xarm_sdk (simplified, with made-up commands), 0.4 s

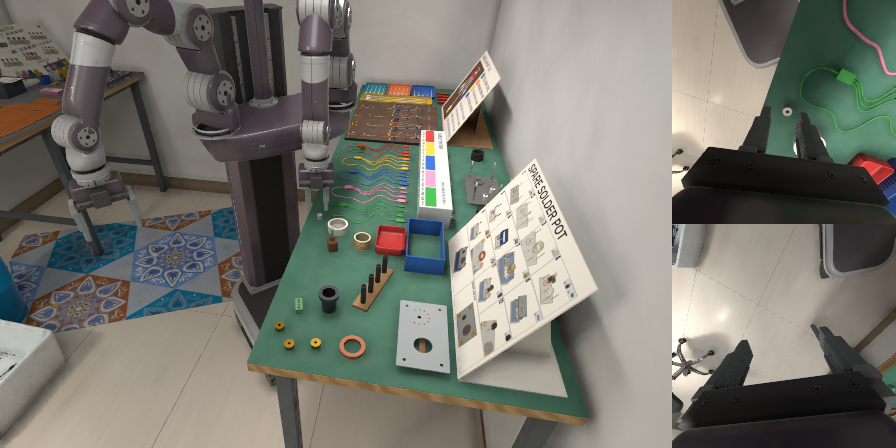R 238 -500 939, 0 0 -100, 0 100 0, 94. L 268 4 848, 0 0 -100, 49 87 0, 37. Base. Camera 1131 -452 1482, -70 42 -58, 51 86 0
right.set_servo_cartesian([238.4, -500.0, 939.3, 179.9, -0.1, -180.0])
right.set_gripper_position(850)
left.set_servo_cartesian([268.4, 4.0, 847.7, 179.9, -0.2, 150.4])
left.set_gripper_position(331)
base.move(0.0, 0.0, 0.0)

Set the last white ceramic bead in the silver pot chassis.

right.set_servo_cartesian([238.6, -500.1, 939.2, 179.9, -0.1, -180.0])
left.set_servo_cartesian([272.1, 8.1, 817.7, 179.8, -0.1, 150.4])
base.move(-0.1, 0.1, 0.0)
